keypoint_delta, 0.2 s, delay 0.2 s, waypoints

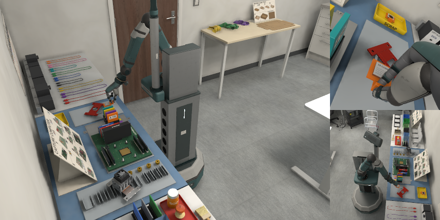R -369 979 1536, 3 99 -14, -98 0 -21, 0, tips 15 39 124, 16 55 126, 7 44 65. Base. Camera 1064, 0 57 82, 100 1 0

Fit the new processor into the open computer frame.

R462433553504498490503500497t501509497i501492497m500501498 B500500500
